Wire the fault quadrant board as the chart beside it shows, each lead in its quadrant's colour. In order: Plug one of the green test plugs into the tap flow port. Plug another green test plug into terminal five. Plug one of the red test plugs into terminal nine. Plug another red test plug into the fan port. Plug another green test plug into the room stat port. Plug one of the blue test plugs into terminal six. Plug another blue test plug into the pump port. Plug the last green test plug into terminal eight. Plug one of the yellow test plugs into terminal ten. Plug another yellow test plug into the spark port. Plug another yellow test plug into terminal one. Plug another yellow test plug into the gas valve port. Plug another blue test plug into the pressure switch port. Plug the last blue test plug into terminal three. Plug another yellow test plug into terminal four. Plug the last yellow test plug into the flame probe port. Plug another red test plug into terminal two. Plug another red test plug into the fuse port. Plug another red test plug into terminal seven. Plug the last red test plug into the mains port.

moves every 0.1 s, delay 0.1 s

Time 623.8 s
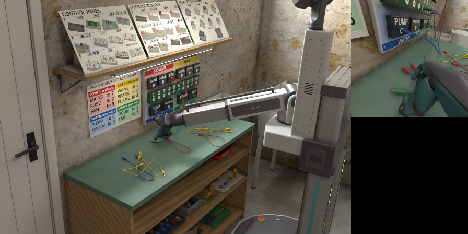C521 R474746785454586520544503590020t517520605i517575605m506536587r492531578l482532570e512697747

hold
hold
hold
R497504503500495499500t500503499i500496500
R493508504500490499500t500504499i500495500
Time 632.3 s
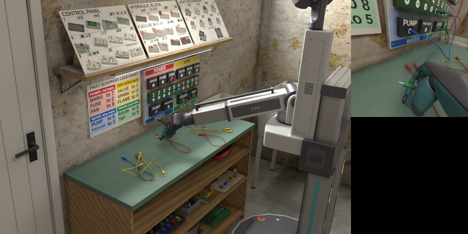C521 R481746781450587506517503598000t518536605i519559604m507532574r492529567l483531559e528696747

R549495515t500505497
R549495514m500500499r500500497
R549494515t500506497i501492496m500500498l500500499
R548494516
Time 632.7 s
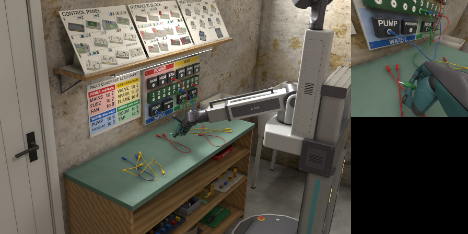C521 R502743786450587506517503598000t518536604i519558604m507532572r492529566l484531558e548693751

R545493518500502499500
R540489525499505496500r499500498
R535485532499508494500
R529481538499510493500
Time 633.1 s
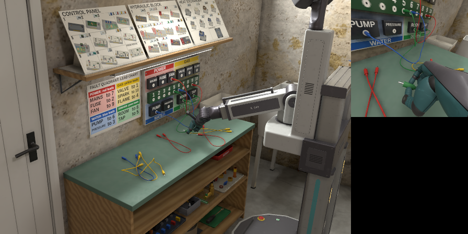C521 R521739794452588507520503598000t518536605i519558604m507532571r492529564l483531557e566688757

R526478542500512492500
R523476544500512492500
R522475544500511494500
R520473546500510495500
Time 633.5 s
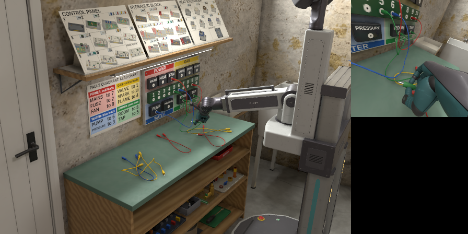C521 R534730811463592512535502594000t518536605i519558604m507532571r492529564l483531557e568680768

R518474546500509496500
R516474548501508496500
R514475548501508497500
R510476550500507499500
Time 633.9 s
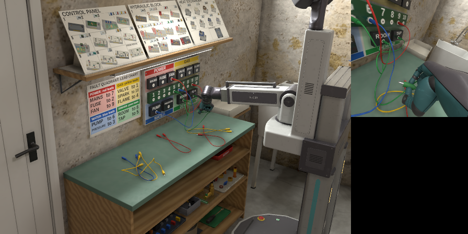C521 R542719830470594516546500589000t518536605i519558604m507532571r492529564l483531557e569670783

R507477552500506501500
R504479552501505502500
R500481553501505503500
R495483554501505504500
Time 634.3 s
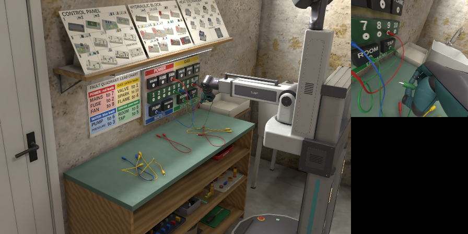C521 R546710851471594518554500584000t518536605i519558604m507532571r492529564l483531557e568663801

R491485554501504505500
R486487553500503507500
R482489550500503508500
R478492544500502507500
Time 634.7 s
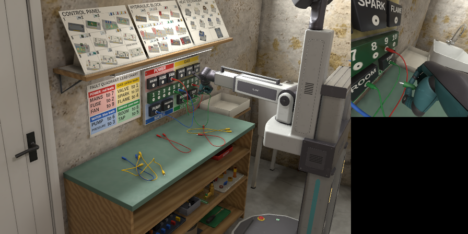C521 R543703874466592520559505581000t518536605i519558604m507532571r492529564l483531557e564657822

R476495536501501505500
R478497525501501503500
R483499515
R491500507
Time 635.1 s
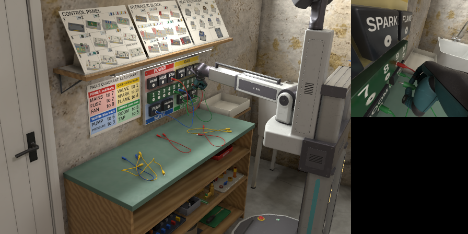C521 R534700890459589520560509579000t518536605i519558604m507532571r492529564l483531557e557655837

Rt500504498i501494497
Rt500503498i501496498m500500502r500501500l501500503
Rm500501504r500501502l501500504
Ri501495497m500501505r500500503l501500505
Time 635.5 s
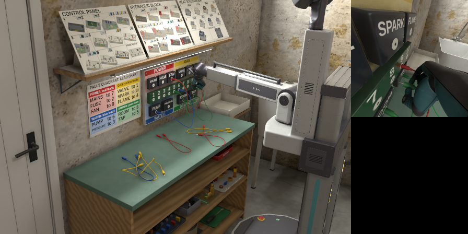C521 R532700891459589521560509579000t518535605i519558605m507532571r492529564l483531557e555655839

R499500500m500501504r500500502l501500504
hold
R499500499
Rm500500502r499500500l500500502
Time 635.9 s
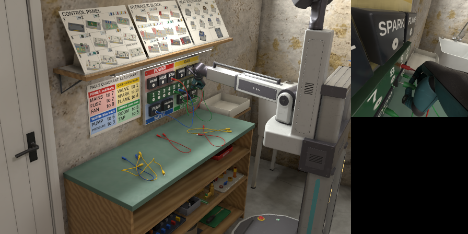C521 R532700891459589521560509579000t518535605i519559605m507533576r492530569l483531561e555655838

R499500500
hold
hold
R496500505
R493500509
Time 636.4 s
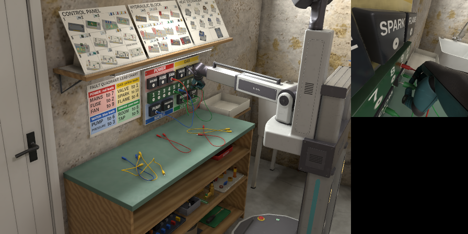C521 R531700891459589521560509579000t518535605i519559605m507533577r491530570l482531562e555655838

R493500508
R495500505
R496499503
R496500502
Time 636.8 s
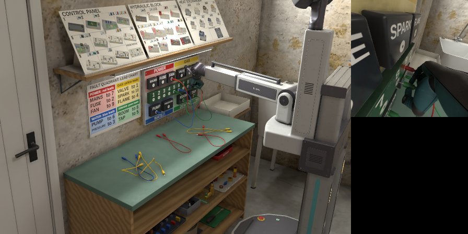C521 R529701894459589521560509579000t518535605i519559605m507533577r491530570l482531562e552655841

hold
R499500501
hold
hold
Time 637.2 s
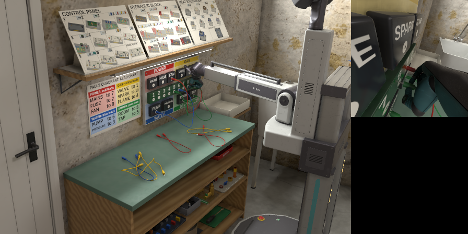C521 R528700894459589521560509579000t518535605i519559605m507533577r491530570l482531562e552655842

hold
R497499501t500505497i501493496
R494499502t501508495i502490494m500500498r500500497l501500500
R492499503t501511494i502488493m500499496r500500496l501500498
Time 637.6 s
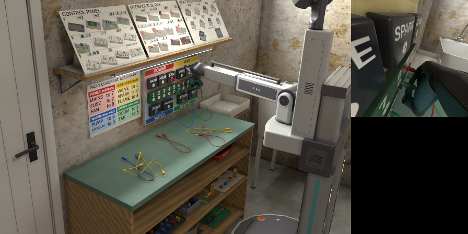C521 R528700894459589521560509579000t518535604i519559604m507533577r491530570l482531562e551655842

R492500503t502512493i503487492m500499496l501500497
R492501504t502514492i502485490m500499496r500500496l501500497
R491501504t503516491i499486490m500500497r500500496
R491501504t504517489i503483488m500500497r500500496
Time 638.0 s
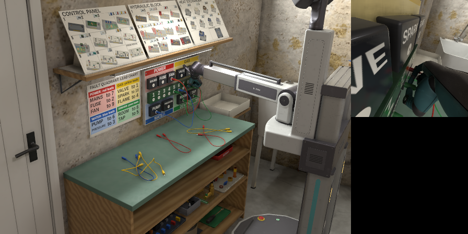C521 R526700895459589521560509579000t516536604i520557604m507532573r492529567l483531559e549655843

R492500503t504519488i504482487
R492501503t505518488l501500500
Rr500500498
hold
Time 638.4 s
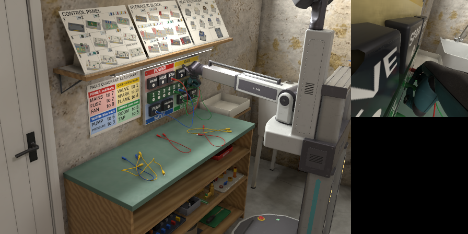C521 R525700896459589521561509579000t515537604i519557604m507532570r492529564l483531557e548655844

R495501501500499500500
hold
hold
R497501499t505516489i504484488m500500501r499500500l500500502
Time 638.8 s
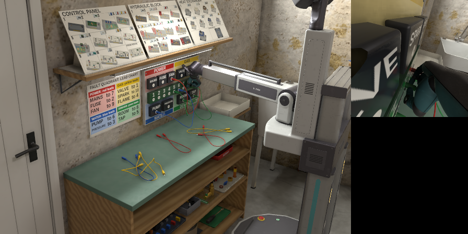C521 R525700896459589521560509579000t515537604i519557604m507532570r492529564l483531557e548655844

R499501498t504508496i502493495m500500505r500500504l500500505
Rt502497500i500504500m500502509r499501510l500501511
Rt501493500i499508501m500502509r500501508l500501508
Rt500492501i498508501m499503509l500501505
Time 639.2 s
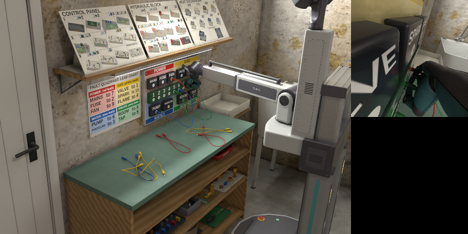C521 R525700896459589521560509580000t517536604i520561604m507533577r492529571l482531563e549655843

Rt500494500i498506501m499503508r500501503l500501502
Rt501498500i499502501r500501503l500501503
Rl500501503
Rt500501500i500499500m500501503r499501502l500501504
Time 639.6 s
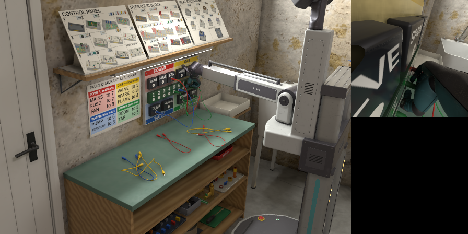C521 R524700895459589521560509580008t518529604i518567605m506536585r492531576l482532568e548655843

Rl500501502
R501501501l500500502
Ri500499500m500501502
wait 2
R501498500m500501502
R503494499
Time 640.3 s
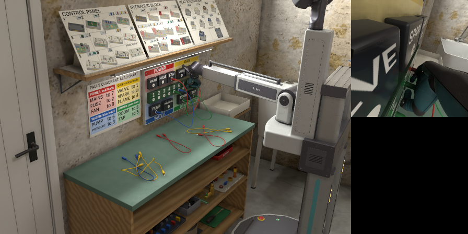C521 R525700896459589521560509580006t517530604i518566605m506536587r491532578l482532570e549655843

R507490496m500500501
R512488493m500499499
R518489489
R523493485
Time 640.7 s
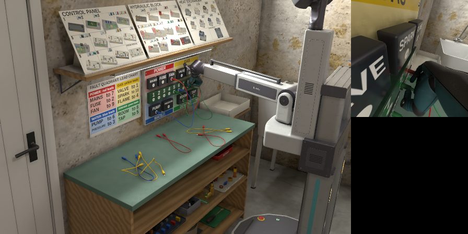C521 R528696894459589521560509580006t517530604i518566605m506537588r491532578l482532570e551652841

R527499480
R531505477
R533510476
R532512477
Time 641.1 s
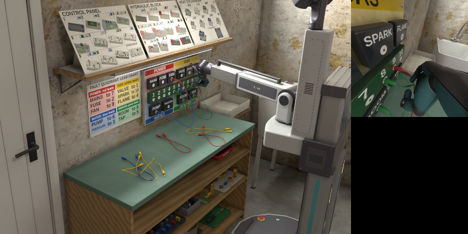C521 R539695886459589521560509580006t517530604i518566605m506536587r491532578l482532570e563651833

R526511481
R518509486
R509505493
R503502498
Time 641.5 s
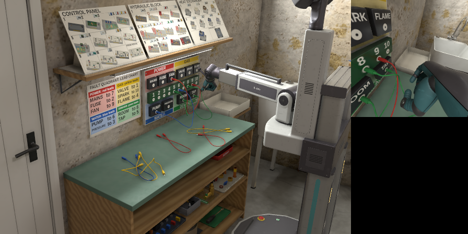C521 R550700877458588521560509580006t517530604i518566605m506536587r491532578l482532570e573655824

hold
R499500501
hold
hold
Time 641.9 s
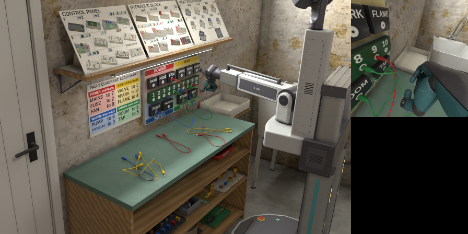C521 R551700877459589521560509580006t517530604i518566605m506536587r491532578l482532570e574655823

hold
R499500500
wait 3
B503497500
B510488500
B518478500
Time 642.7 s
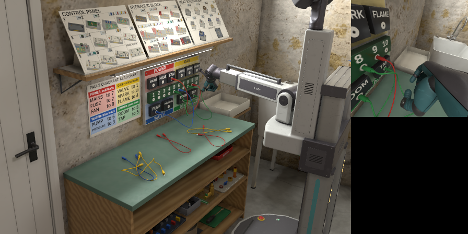C521 R551700877459589521560509580006t517530604i518566605m506536587r491532578l482532570e574655824

B521474500
B516480500
hold
hold
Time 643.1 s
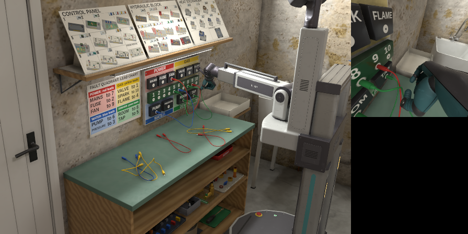C521 R549701890459589520560510580006t517530604i518566605m506536587r491532578l482532570e572655836

hold
hold
hold
hold
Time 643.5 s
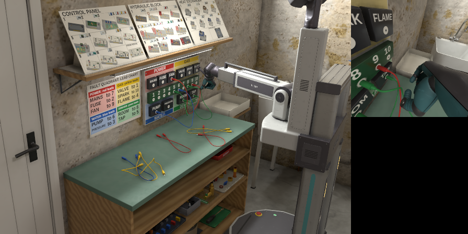C521 R549700889459589521560509580006t517530604i518566605m506536587r491532578l482532570e572655836

hold
R504500493499498496500t500499500
R510500486497496491500t500496500i499504500
R515502479496495487500t500492501i499507500
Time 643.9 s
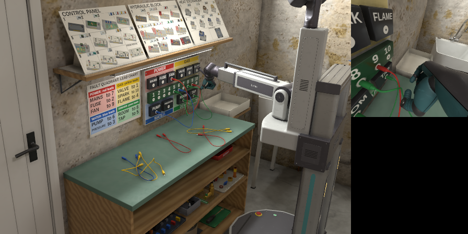C521 R550700888460590520559508580006t517530604i518566605m506536587r491532578l482532570e573655835

R517505476495493485500t499492501i499509500
R517509474495492484500
R517511475495492483500
R517513475495493482500
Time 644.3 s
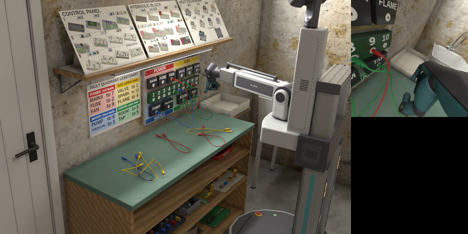C521 R558702878478597511552502585019t517522605i517575605m506536587r491532578l482532570e574655828

R516514476494493483500
R516515477494493483500
R516517476494492483500
R515518476495492483500
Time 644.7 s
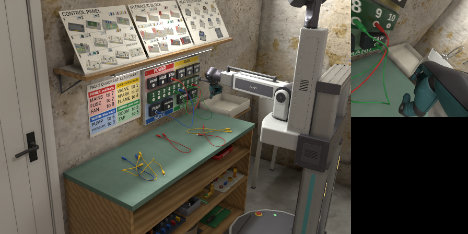C521 R566708867502600503543497590020t516521605i517576605m506536587r491532578l482532570e574659821

R515518477495493483500
R515519477495493483500
R515519477495493483500
R515519477494492483500
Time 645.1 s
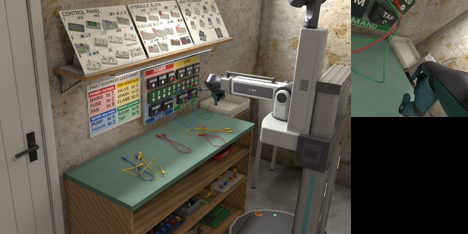C521 R574716856527596498531494595020t516521605i517576605m506536587r491532578l482532570e574666814

R516520477494492483500
R516519477495493483500
R515519477495493483500
R515519477495493483500
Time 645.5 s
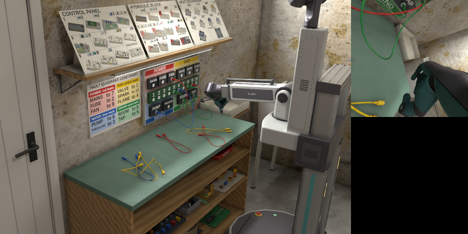C521 R581724846550586495518495598020t516521605i517576605m506536587r491532578l482532570e574676805

R516520476495493483500
R516519477495493484500
R515518478495493484500
R511514482495495487500
